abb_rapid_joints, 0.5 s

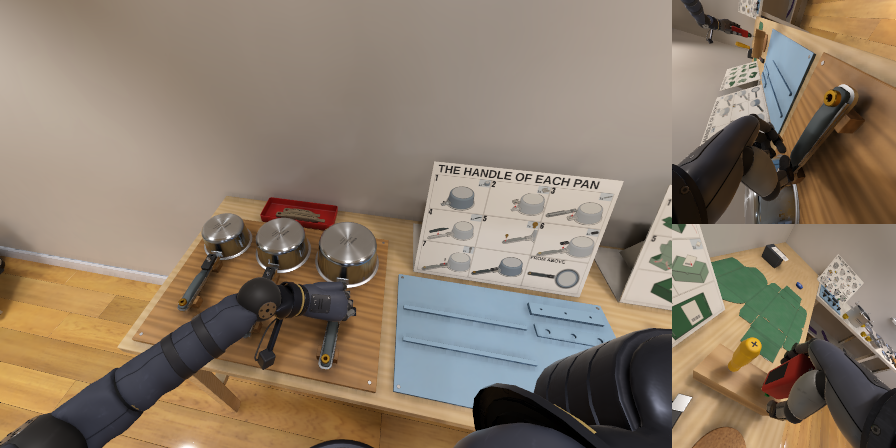R joints 96 122 -108 37 71 -52 50, -129 -916 951, 0 0 -100, -56 -83 0, 59, tips 15 10 124, 21 84 125, 4 84 125, -12 84 122, -26 83 111. L joints 43 14 -74 97 62 -45 -68, 415 -156 841, 44 -36 -82, 56 83 -6, 0, tips 18 -37 107, 19 -56 108, 6 -43 74, -10 -40 66, -21 -39 60. Torso joints 722. Base. Head -23 46. Camera 124 -32 1434, 64 -27 -72, -39 -92 0
T_ROB_R: MoveAbsJ [95.7,122.2,-108.3,37.3,70.5,-52.4,50.5], vmax, fine, tool0;
T_ROB_R: g_MoveTo 58.5;
T_ROB_R: Set_thumb [15.1,10.1,124.2];
T_ROB_R: Set_index [20.9,83.6,125.1];
T_ROB_R: Set_middle [3.7,83.8,125.0];
T_ROB_R: Set_ring [-12.1,83.8,121.6];
T_ROB_R: Set_little [-26.5,82.8,110.9];
T_ROB_L: MoveAbsJ [43.3,14.4,-74.5,96.5,62.2,-45.5,-67.8], vmax, fine, tool0;
T_ROB_L: g_MoveTo 0.0;
T_ROB_L: Set_thumb [17.9,-37.2,106.5];
T_ROB_L: Set_index [18.8,-56.5,107.7];
T_ROB_L: Set_middle [6.3,-43.5,74.0];
T_ROB_L: Set_ring [-9.7,-40.3,66.0];
T_ROB_L: Set_little [-21.2,-39.2,59.7];
Set_torso [721.6];
Set_base [0.0,0.0,0.0];
Set_head [-22.9,45.8];

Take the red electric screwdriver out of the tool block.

T_ROB_R: MoveAbsJ [96.0,122.1,-108.3,36.6,70.7,-52.2,49.9], vmax, fine, tool0;
T_ROB_R: g_MoveTo 48.6;
T_ROB_R: Set_thumb [15.1,16.1,124.2];
T_ROB_R: Set_index [20.9,78.6,125.1];
T_ROB_R: Set_middle [3.7,78.7,125.0];
T_ROB_R: Set_ring [-12.1,78.8,121.6];
T_ROB_R: Set_little [-27.5,86.0,108.8];
T_ROB_L: Set_thumb [17.8,-37.2,106.5];
T_ROB_L: Set_index [18.2,-57.0,108.3];
T_ROB_L: Set_middle [6.2,-43.5,74.0];
T_ROB_L: Set_ring [-9.9,-40.6,65.6];
T_ROB_L: Set_little [-21.3,-39.5,59.3];
Set_head [-23.0,45.7];
